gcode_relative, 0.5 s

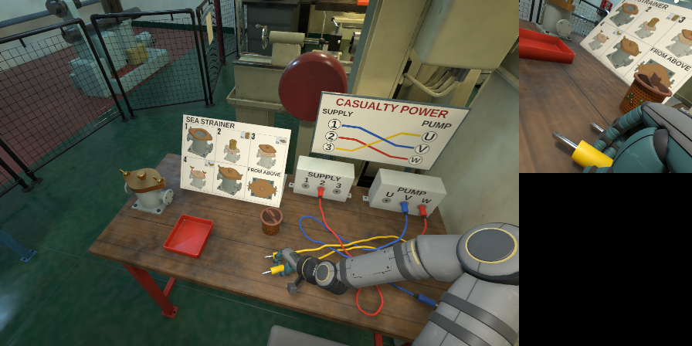R 356 202 23, -10 37 -92, 86 51 11, 15, tips 13 23 104, 18 50 105, 3 51 105. Base. Camera 19 179 754, 70 17 -70, 24 -97 0

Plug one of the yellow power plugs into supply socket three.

G91 G1 X69.8 Y1.4 Z76.1 A-4.0 B-2.9 C-9.4 S0.0
M100 (thumb) -0.7 -4.7 2.6
M100 (index) -0.5 1.4 1.6
M100 (middle) 0.8 -0.1 0.7
